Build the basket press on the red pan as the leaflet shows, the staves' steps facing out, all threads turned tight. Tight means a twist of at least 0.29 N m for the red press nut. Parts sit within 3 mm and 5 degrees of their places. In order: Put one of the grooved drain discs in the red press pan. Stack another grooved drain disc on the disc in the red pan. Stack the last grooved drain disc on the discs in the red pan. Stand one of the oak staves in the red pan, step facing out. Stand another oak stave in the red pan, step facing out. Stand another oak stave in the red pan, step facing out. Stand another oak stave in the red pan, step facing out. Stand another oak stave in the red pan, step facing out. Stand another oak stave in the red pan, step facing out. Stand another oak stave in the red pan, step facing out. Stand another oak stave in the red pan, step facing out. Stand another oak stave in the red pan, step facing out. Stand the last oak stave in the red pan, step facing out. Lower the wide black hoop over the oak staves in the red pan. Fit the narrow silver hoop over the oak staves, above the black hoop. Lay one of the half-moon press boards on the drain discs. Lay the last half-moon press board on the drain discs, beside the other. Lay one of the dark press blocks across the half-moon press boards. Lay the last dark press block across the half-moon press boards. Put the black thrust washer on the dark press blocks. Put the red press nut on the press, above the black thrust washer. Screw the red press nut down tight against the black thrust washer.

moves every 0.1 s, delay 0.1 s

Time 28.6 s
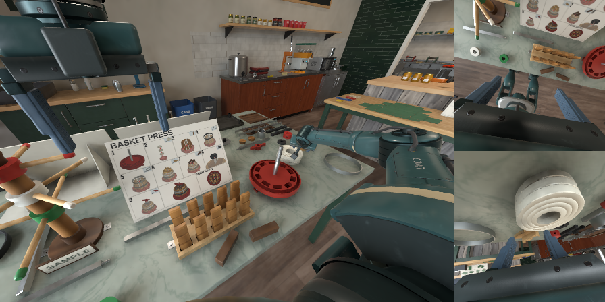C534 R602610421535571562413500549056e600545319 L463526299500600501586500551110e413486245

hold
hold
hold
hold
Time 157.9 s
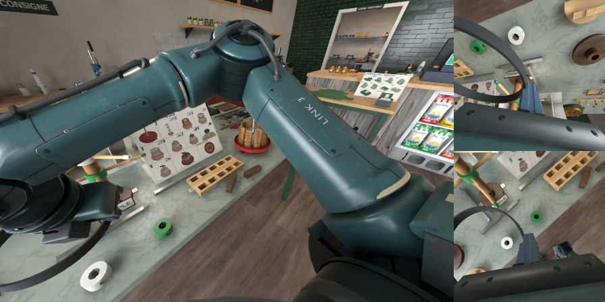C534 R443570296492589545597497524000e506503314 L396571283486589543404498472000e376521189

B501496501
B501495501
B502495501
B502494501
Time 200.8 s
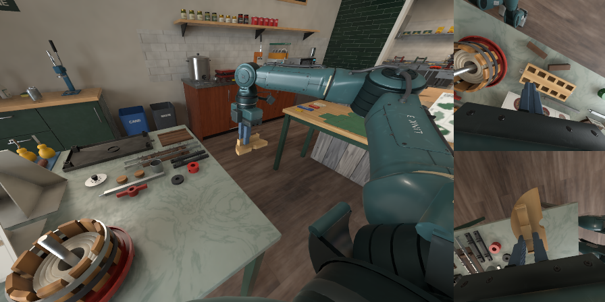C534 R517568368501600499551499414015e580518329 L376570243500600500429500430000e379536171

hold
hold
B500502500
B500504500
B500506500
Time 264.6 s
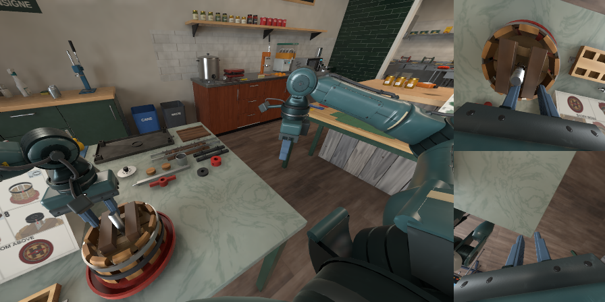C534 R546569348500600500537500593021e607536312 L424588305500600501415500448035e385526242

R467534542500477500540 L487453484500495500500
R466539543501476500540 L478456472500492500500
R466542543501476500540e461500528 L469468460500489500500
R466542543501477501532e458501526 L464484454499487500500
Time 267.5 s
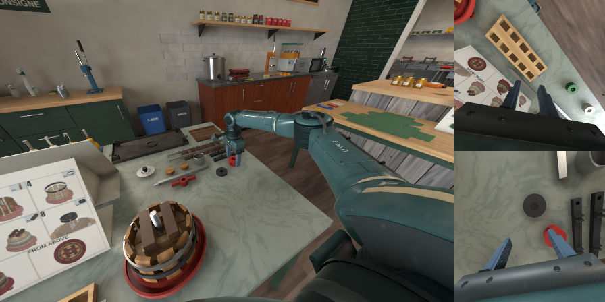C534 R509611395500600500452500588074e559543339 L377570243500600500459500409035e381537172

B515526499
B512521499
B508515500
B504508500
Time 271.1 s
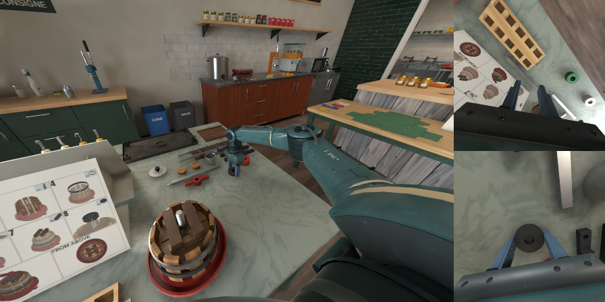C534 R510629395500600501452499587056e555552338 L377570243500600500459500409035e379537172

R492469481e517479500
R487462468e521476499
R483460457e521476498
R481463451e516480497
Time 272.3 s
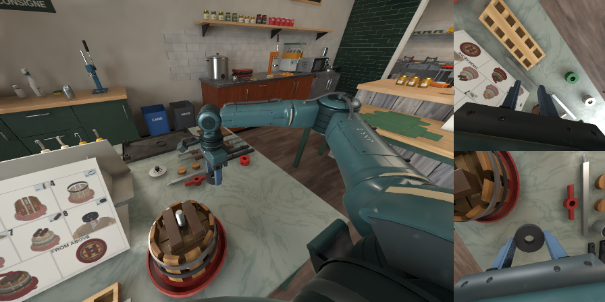C534 R490591346500600501452499588056e564531337 L377570243500600500459500409035e379537172

R477472444e471479500
R478474444e468481499
R478479446e465481497
R480485451499500500500
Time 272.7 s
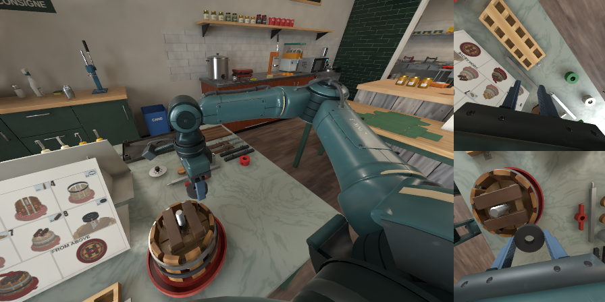C534 R481579322500600501452499588056e553523337 L377570243500600500459500409035e379537172

R486497466
R492506482
R497507494
R499503498
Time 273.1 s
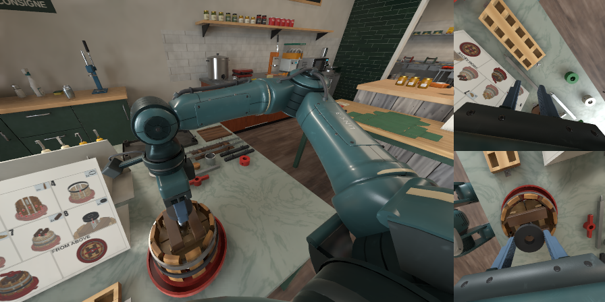C534 R474576304500600500452500588056e542519336 L377570243500600500459500409035e379537172

hold
hold
hold
R499503501
R498507501
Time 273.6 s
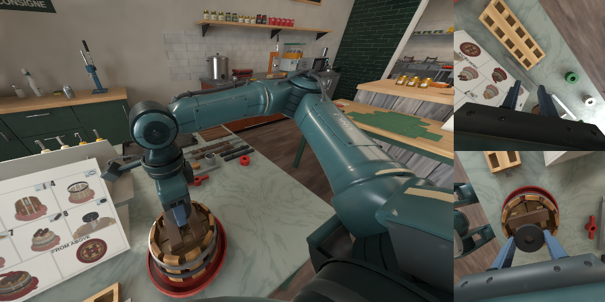C534 R473577303500600500452500588056e541520336 L377570243500600500459500409035e379537172

R498511501
R499513500
R500515499
R500515499
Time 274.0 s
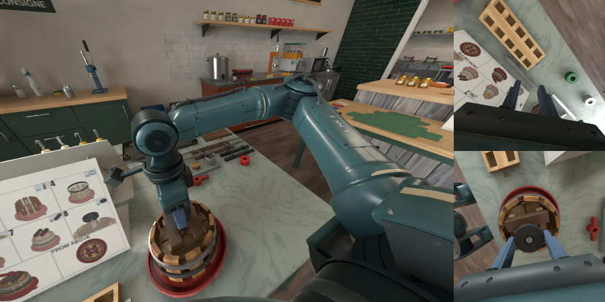C534 R473581304500600500452500588056e540522336 L377570243500600500459500409035e379537171

R500513500
R500509500500500500510
R500504500
hold
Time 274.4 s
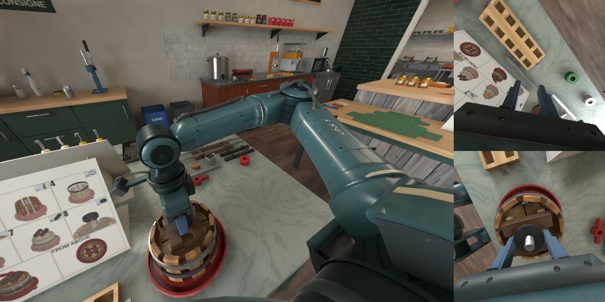C534 R473587304500600500452500588061e540525337 L377570243500600500459500409035e379537171

R500501500
hold
hold
hold
R500490500
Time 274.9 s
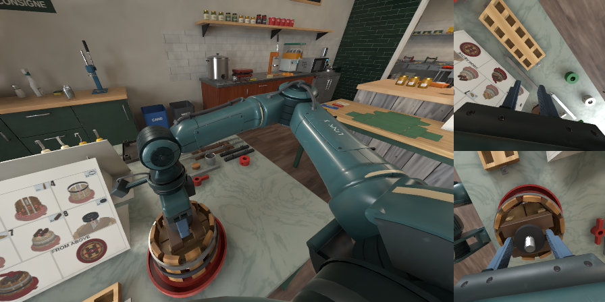C534 R473587304500600500452500588066e540525337 L377570243500600500459500409035e379537172

R500479501
R500470503e504483496
R499470509
R497482528
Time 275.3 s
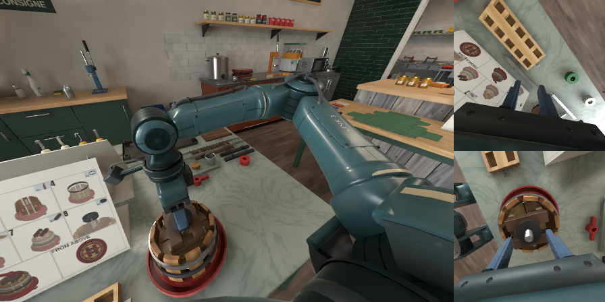C534 R473578305500600500452500588066e541521336 L377570243500600500459500409035e379537172

R496499547500500500484
R495516558
R495525561e505516504
R495531560e502518504
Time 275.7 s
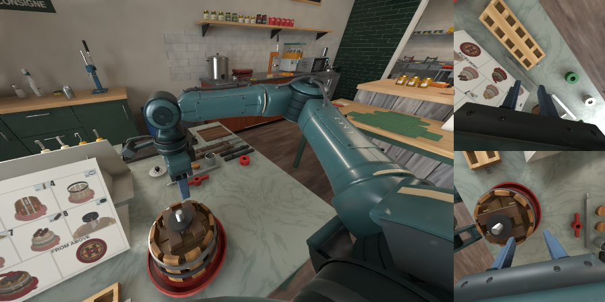C534 R471577321500600500452500588056e545523337 L377570243500600500459500409035e379537172

R495534560e497518503
R495536559
R494537557
R494539555
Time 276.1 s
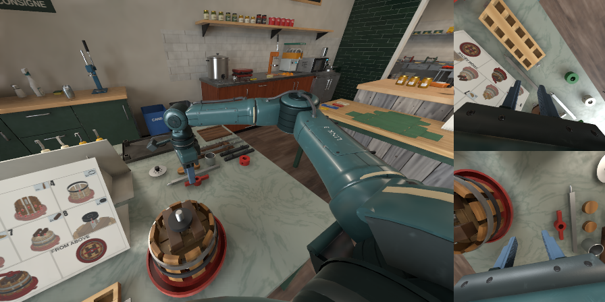C534 R469593350500600499452501588050e543531338 L377570243500600500459500409035e379537172

R495541554
R495543548
R496542540
R497536525e480517494
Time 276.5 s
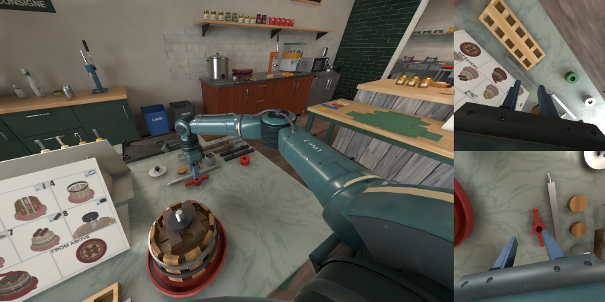C534 R467610371500600499452501588050e535542338 L377570243500600500459500409035e379537172

R498525512e487511496
R498513504502501500500
hold
R499501500
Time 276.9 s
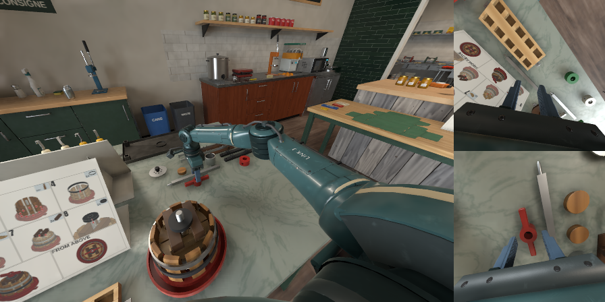C534 R467620376500600500453500588050e528548336 L377570243500600500459500409035e379537171

hold
hold
R501508498
R501516498499500500500
R501518498
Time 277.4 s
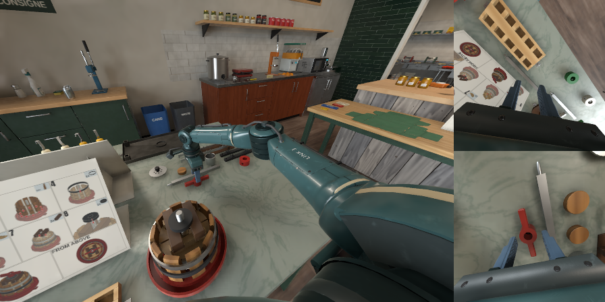C534 R467621376500600500453500588050e528549336 L377570243500600500459500409035e379537172

R500515499500500501460
R500510499500500500460
R500505500500500500460
R499501500500500500460
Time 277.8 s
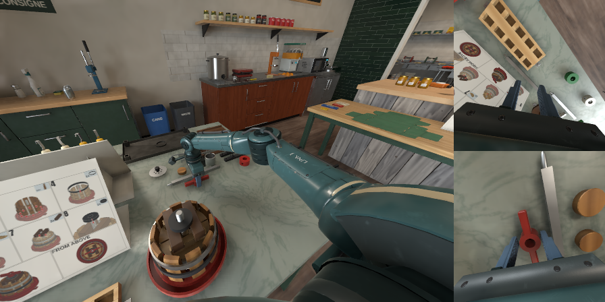C534 R467628375500600499453501588040e527553335 L377570243500600500459500409035e379537171

hold
hold
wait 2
R499492499500499500500
R500481496
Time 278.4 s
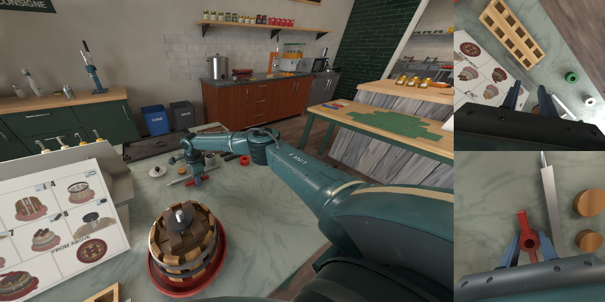C534 R467628375500600499453501588037e527553335 L377570243500600500459500409035e379537172

R501467488500498500500
R503458476500496500500e522474508
R503454465500493500500e526469507
R504455458500492500500e526471504
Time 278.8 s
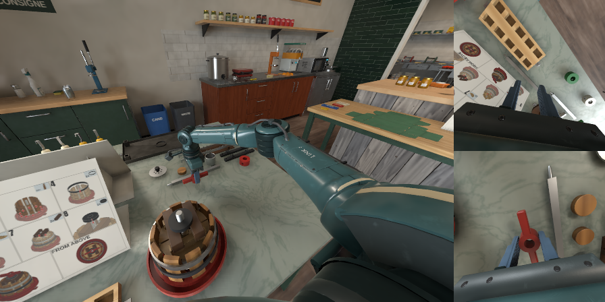C534 R467616370500600500450500586037e533546337 L377570243500600500459500409035e379537171

R504457454499491500500e521475502
R504459452499491500500e518476500
R505461450499491500500
R505463449500491499500
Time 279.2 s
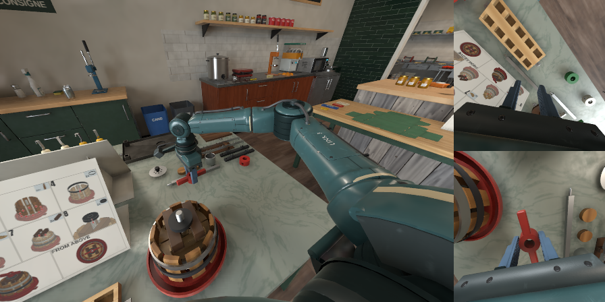C534 R469598351499600500439499579037e543534339 L377570243500600500459500409035e379537171

R504463448500490499500
R504465448499490500500
R504466447499490500500e498479496
R505468447499490500500e495478495
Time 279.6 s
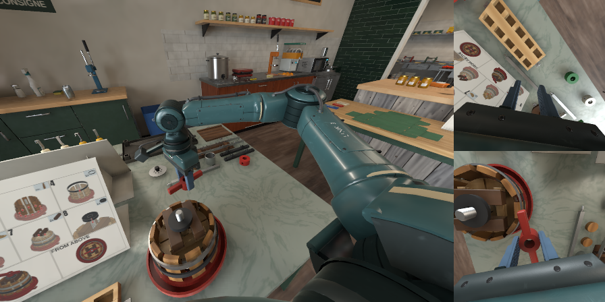C534 R471583329500600500429500570037e545527338 L377570243500600500459500409035e379537172

R504472448500490500500
R504480454500491500500
R503494469499494499500
R501506484499497499500
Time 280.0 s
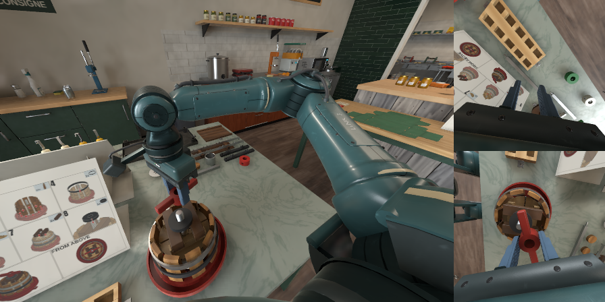C534 R473572308499600501420499559037e543519336 L377570243500600500459500409035e379537172

R500507494
R500502498500499500500
hold
R500499500
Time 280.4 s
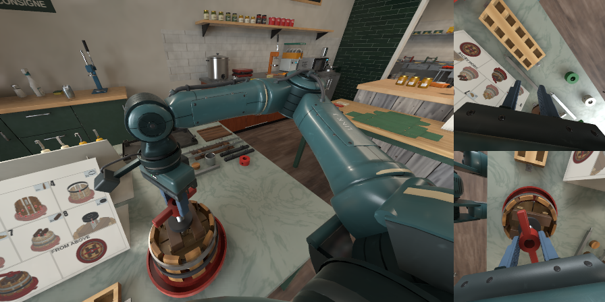C534 R473574304500600500418500557037e541520336 L377570243500600500459500409035e379537171

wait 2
R500500500
R500503500
R500505500
R500505500
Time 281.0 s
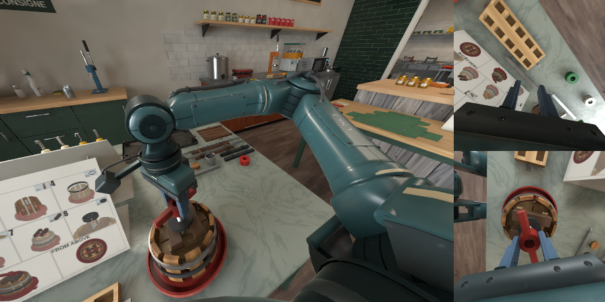C534 R473575304500600500418500557037e541520336 L377570243500600500459500409035e379537172

R500505499
R500505499
R500505500
R500505500
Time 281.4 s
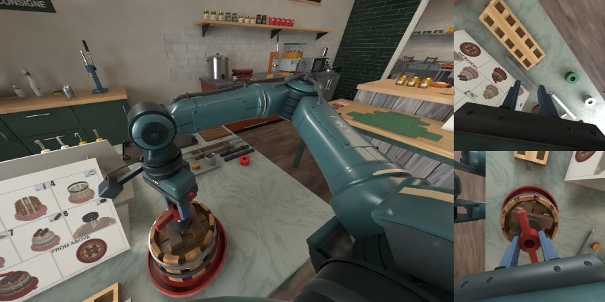C534 R473578304500600500418500557037e540522336 L377570243500600500459500409035e379537172

R500503500
R500502500
R500499500
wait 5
R501499500500520500500
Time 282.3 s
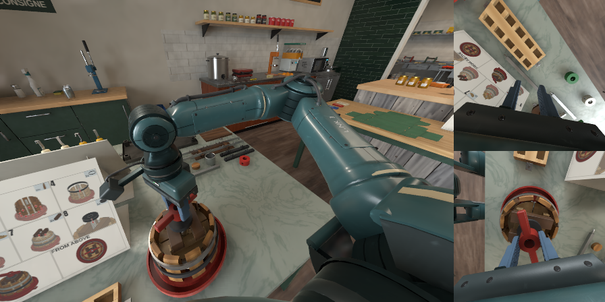C534 R473578304500600500418500557037e540522336 L377570243500600500459500409035e379537172

R501499500500539500500
R501499500500547500500
R501500500500544500540e500491497
R501500500500528500540
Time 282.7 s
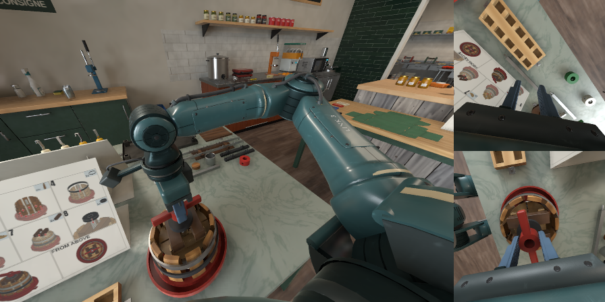C534 R473578304500600500450500587037e541521336 L377570243500600500459500409035e379537171

R501500500500511500540
R500501500500502500540
R500501500500500500540
R500500500500500500532
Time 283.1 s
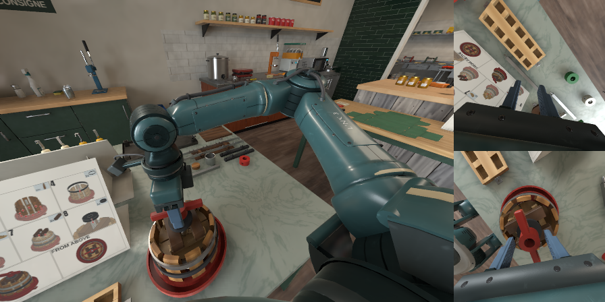C534 R473578304500600500474500597064e541519336 L377570243500600500459500409035e379537172

hold
hold
hold
hold
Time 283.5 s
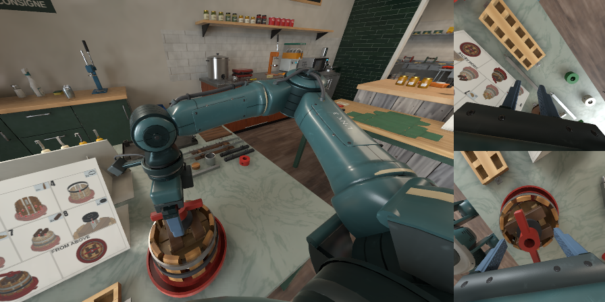C534 R473578304500600500474500597096e541519336 L377570243500600500459500409035e379537172

R498500501500499500514
R488501506
R476502512
R466502521
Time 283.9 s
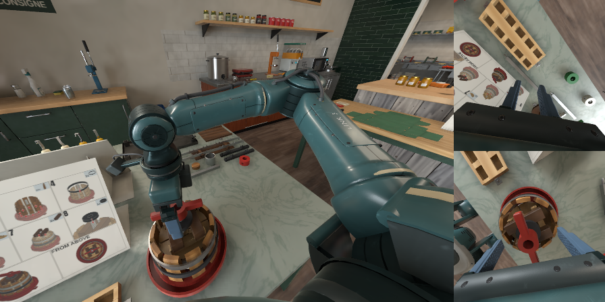C534 R472578304500600500473500596109e539519336 L377570243500600500459500409035e379537172

R463501530
R477501540e489504499
R497501547e507502502
R520500543
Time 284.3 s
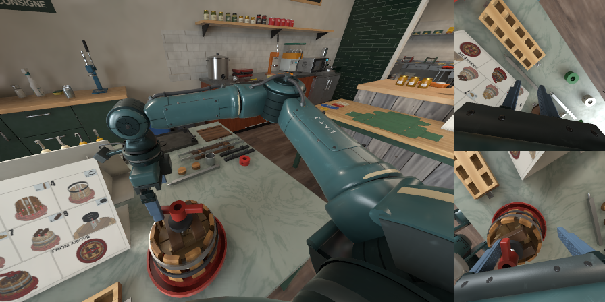C534 R458579317501600499473501596110e531522335 L377570243500600500459500409035e379537172

R538500531
R547500507
R547501485
R532500465500500499500e526496499
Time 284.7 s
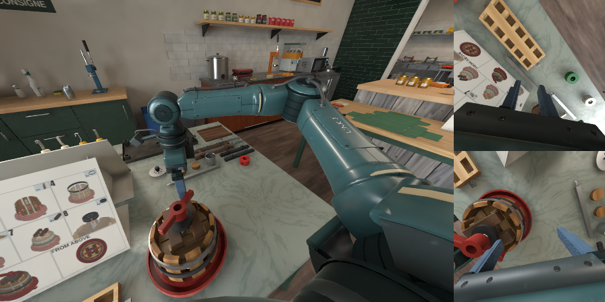C534 R472579329500600500473500596110e546523337 L377570243500600500459500409035e379537171

R513500453e502491498
R489500452
R469501462
R455501483
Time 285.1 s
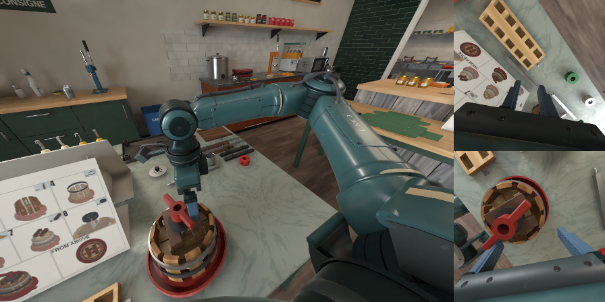C534 R478579313500600500473499596110e549521337 L377570243500600500459500409035e379537172

R451501504
R461501527
R477501542e490504499
R501501548
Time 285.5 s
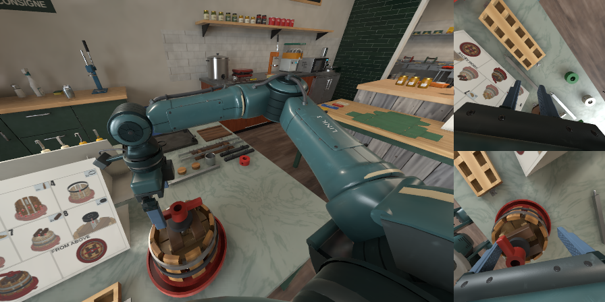C534 R460580313501600499473501596110e531522335 L377570243500600500459500409035e379537172

R522501544
R540501527
R549501506
R544500482e541496500
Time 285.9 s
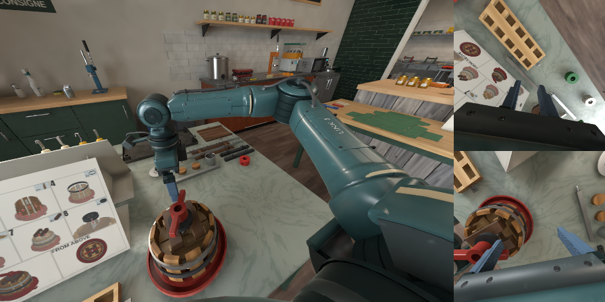C534 R467580329500600499473501596110e542524337 L377570243500600500459500409035e379537171

R532500463
R509500453
R488501453
R467500466
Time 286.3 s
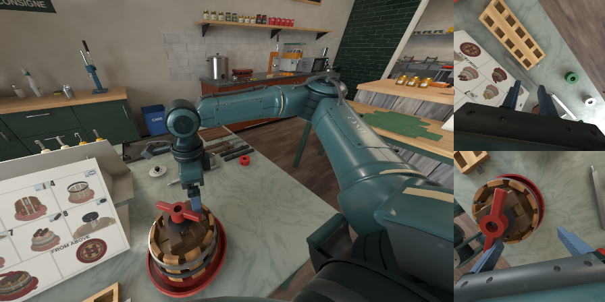C534 R480581317500600500474500596110e552522337 L377570243500600500459500409035e379537172

R454501483e450496495
R453501508e459499494
R461501529
R480501544
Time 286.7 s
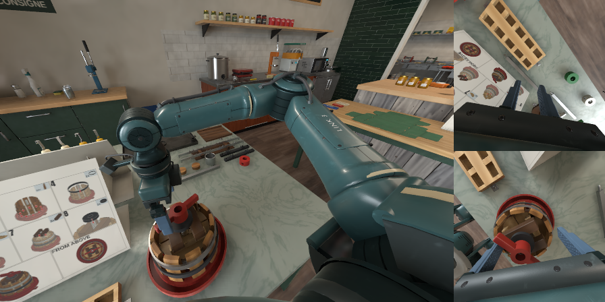C534 R463581309501600500473500596110e533521335 L377570243500600500459500409035e379537172

R502501549
R525501541
R541501527e545501506
R547501502e547498503
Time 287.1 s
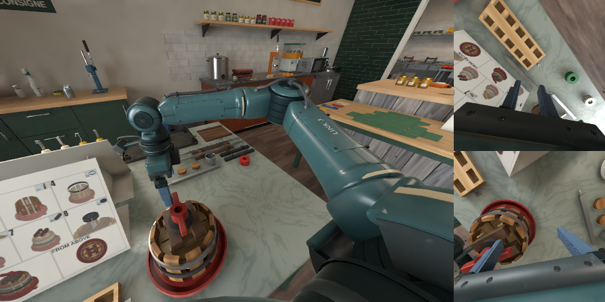C534 R461581326501600499473501596110e537524337 L377570243500600500459500409035e379537172

R544500480e541497500
R528500461e521496499
R509500452e497494499
R484500454e471493499
